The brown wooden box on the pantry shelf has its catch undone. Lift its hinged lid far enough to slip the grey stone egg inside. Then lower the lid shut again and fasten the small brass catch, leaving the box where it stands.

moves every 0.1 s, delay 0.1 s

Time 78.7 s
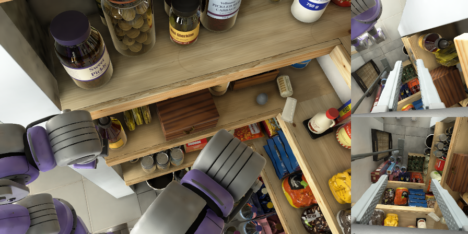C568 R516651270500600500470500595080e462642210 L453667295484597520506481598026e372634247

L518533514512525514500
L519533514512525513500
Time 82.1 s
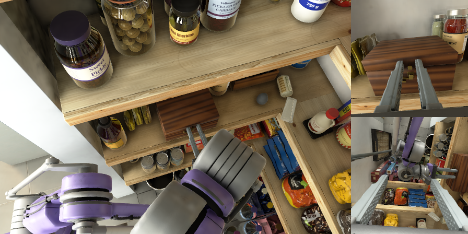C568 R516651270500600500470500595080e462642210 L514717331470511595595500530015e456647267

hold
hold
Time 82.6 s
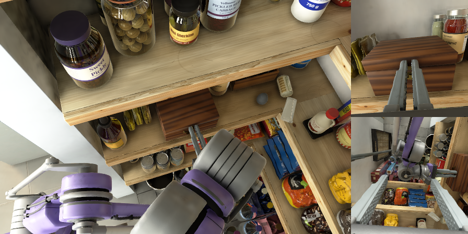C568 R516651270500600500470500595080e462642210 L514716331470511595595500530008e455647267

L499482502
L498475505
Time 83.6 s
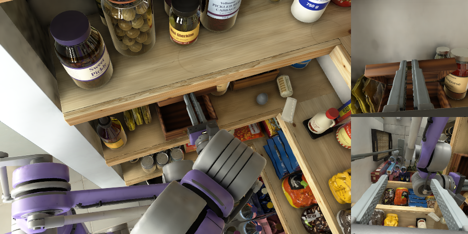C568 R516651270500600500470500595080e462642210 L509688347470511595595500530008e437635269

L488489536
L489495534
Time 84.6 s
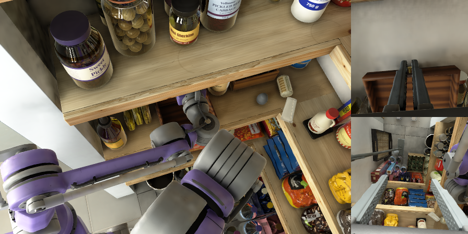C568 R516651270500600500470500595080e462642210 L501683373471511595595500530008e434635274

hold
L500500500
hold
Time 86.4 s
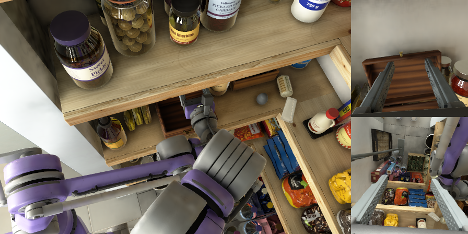C568 R516651270500600500470500595080e462642210 L508685363475514596597502525056e435635272

L553529498484518502500
L555530497483518502500
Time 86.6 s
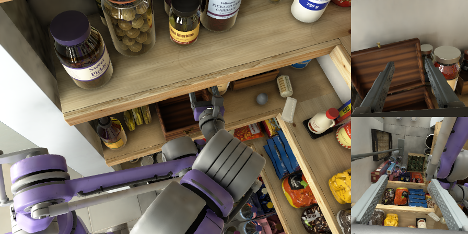C568 R516651270500600500470500595080e462642210 L521693362489527596599506510056e437636272

L555531496483519502500
L555531496483519502500
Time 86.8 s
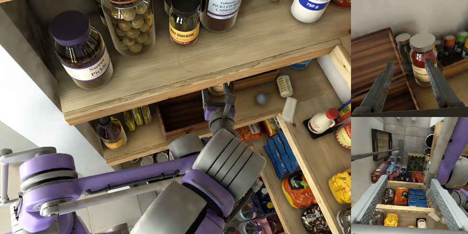C568 R516651270500600500470500595080e462642210 L534700361501539592600508495056e440638273

L554530496483519502500
L553530496483519502500
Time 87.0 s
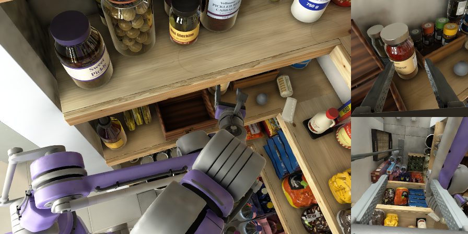C568 R516651270500600500470500595080e462642210 L543705360510548587598509484056e444640274

L549528496484518501500
L544524496486516501500
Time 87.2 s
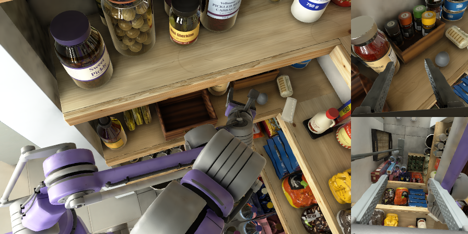C568 R516651270500600500470500595080e462642210 L557713359523561576594507466056e448643277

L537520496488513501500
L529516497491511501500
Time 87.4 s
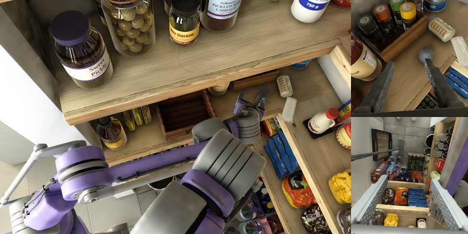C568 R516651270500600500470500595080e462642210 L566718358530568567590504456056e453647279

L521512498493508500500
L513507499495505500500
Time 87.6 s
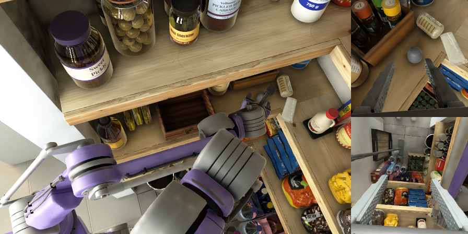C568 R516651270500600500470500595080e462642210 L572721357534572560586502449056e456651281

L506503499
hold
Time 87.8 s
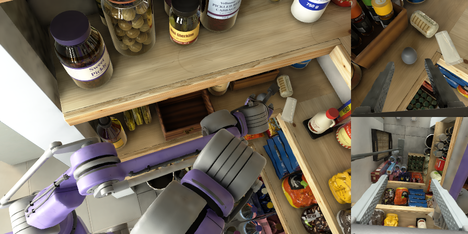C568 R516651270500600500470500595080e462642210 L574723357536574556584500446056e458653283

hold
hold
L501505505
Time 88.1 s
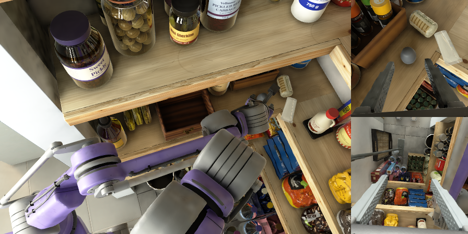C568 R516651270500600500470500595080e462642210 L575723357536574556584500446056e458653283

L503511510
L506516513
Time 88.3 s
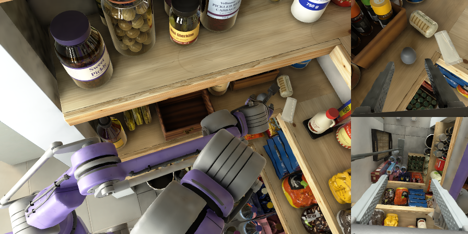C568 R516651270500600500470500595080e462642210 L575723357536574556584500446056e459653283

L508518514
L508518513
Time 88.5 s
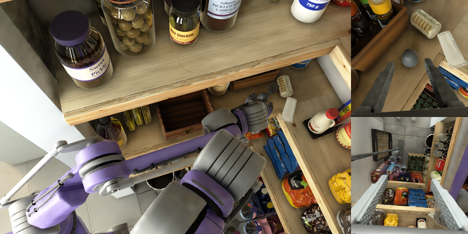C568 R516651270500600500470500595080e462642210 L576727360536574557584500446056e461656285

L507515512
L505511509
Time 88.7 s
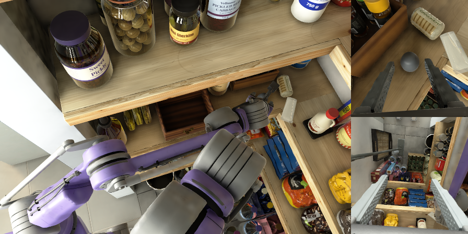C568 R516651270500600500470500595080e462642210 L578731363536574556584500446056e463660287

L503506505
L502503502
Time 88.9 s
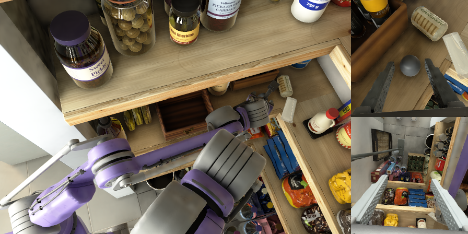C568 R516651270500600500470500595080e462642210 L579733365536574556584500446056e465662288

hold
hold
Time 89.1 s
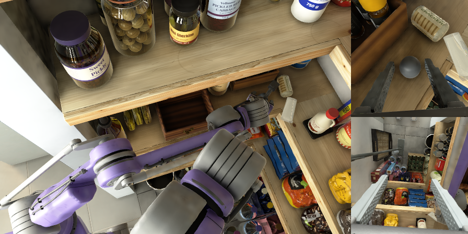C568 R516651270500600500470500595080e462642210 L579734366536574556584500446056e465663288

hold
L500499500500500500460
L500500500500500500460
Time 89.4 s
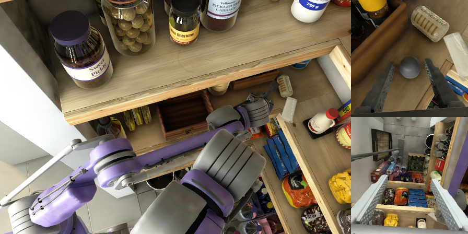C568 R516651270500600500470500595080e462642210 L579734366536574556584500446056e465663289

L500500500500500500460
L500500500500500500461
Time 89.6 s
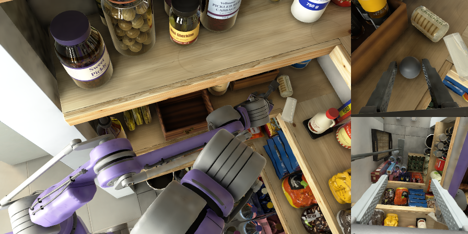C568 R516651270500600500470500595080e462642210 L579734366536574556584500446039e465663289

hold
hold
L499495498
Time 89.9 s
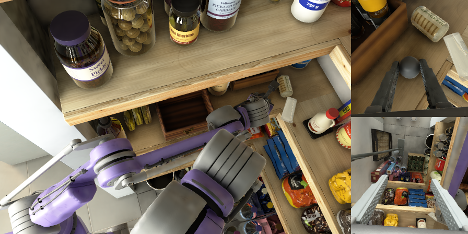C568 R516651270500600500470500595080e462642210 L579734366536574556584500446037e465663289

L498485496
L496474494
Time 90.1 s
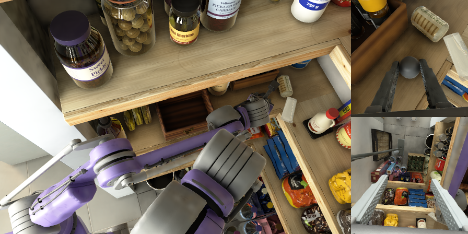C568 R516651270500600500470500595080e462642210 L579734366536574556584500446037e465663288

L493464491
L487462488500498500500
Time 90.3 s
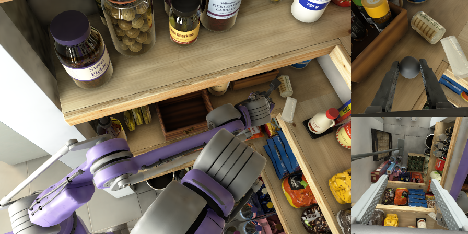C568 R516651270500600500470500595080e462642210 L578728365536574556584500446037e463660287

L479466486500494500500
L468480484500488500500
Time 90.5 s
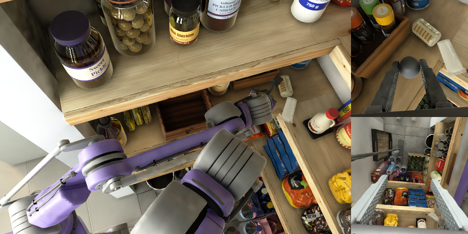C568 R516651270500600500470500595080e462642210 L576720362535574557585500447037e460655285

L458497484500482500500
L451507485500479500500
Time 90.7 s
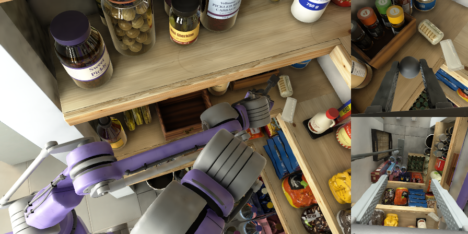C568 R516651270500600500470500595080e462642210 L569715359531574559589500455037e455650282

L447509487500478501500
L445506490500477501500
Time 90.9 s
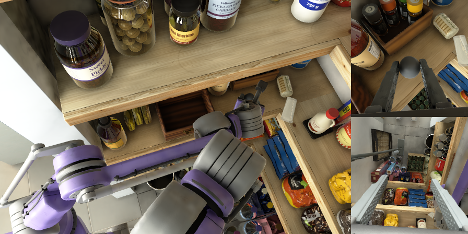C568 R516651270500600500470500595080e462642210 L559716355521574564595499469037e451645279

L444501494500477501500
L444496498500478500500
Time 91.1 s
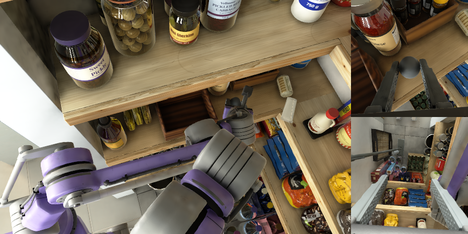C568 R516651270500600500470500595080e462642210 L547717353510574566599500485037e447642277

L444491502500479500500
L449489503499481501500
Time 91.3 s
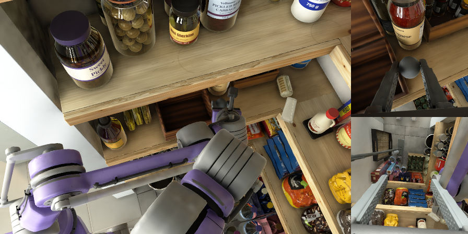C568 R516651270500600500470500595080e462642210 L534716352500574567600499502037e442639275

L457489503499484501500
L467492502500487500500
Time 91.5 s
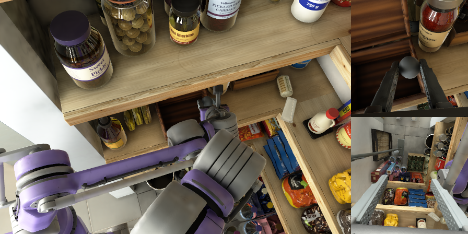C568 R516651270500600500470500595080e462642210 L523714353490574566599499516037e438636274

L477495502500491500500
L487497501500495501500
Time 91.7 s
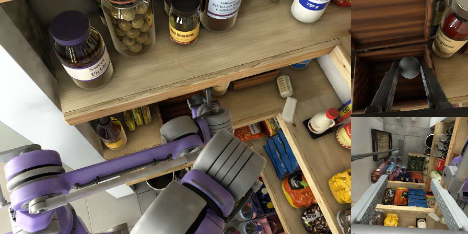C568 R516651270500600500470500595080e462642210 L515712353483574565597499526037e435635273

hold
L499499500
